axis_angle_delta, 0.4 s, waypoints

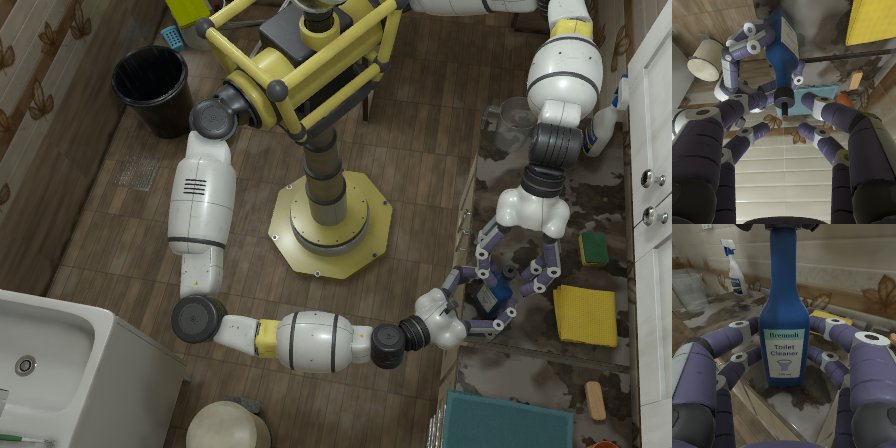R 825 -99 111, 25 94 -21, 97 -26 0, 68, tips 29 -46 234, 29 48 234, -29 51 234, -29 -49 234. L 835 -111 287, 28 -45 -85, 87 49 3, 55, tips 30 40 235, 29 -40 235, -29 -39 235, -29 39 234. Camera 915 -662 1526, -34 26 -90, 68 73 -5

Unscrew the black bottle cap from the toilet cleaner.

right position: 0.1 0.0 0.0; rotation: 0.49 0.40 0.77 0.2; gripper: 5.4; thumb: 0.0 1.7 -0.4; index: 0.0 -2.5 -0.6; middle: 0.0 -2.6 -0.6; ring: 0.0 2.7 -0.6
left position: -0.2 0.0 0.0; rotation: -0.33 0.08 -0.94 9.9; gripper: 5.4; thumb: 0.0 0.0 0.0; index: 0.0 -0.1 0.0; middle: 0.0 0.0 0.0; ring: 0.0 0.1 0.0
